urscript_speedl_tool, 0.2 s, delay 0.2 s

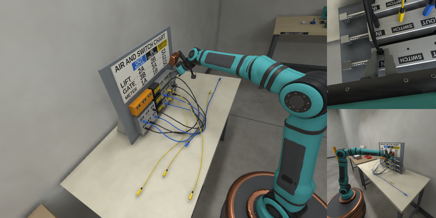R -4 532 952, -65 66 37, -49 0 -87, 13. Camera 756, -9 65 75, 99 13 0

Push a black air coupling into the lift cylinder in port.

speedl(in_tool([0.011, 0.000, -0.009, -0.03, 0.01, -0.01]), a=5)
rq_move(191)
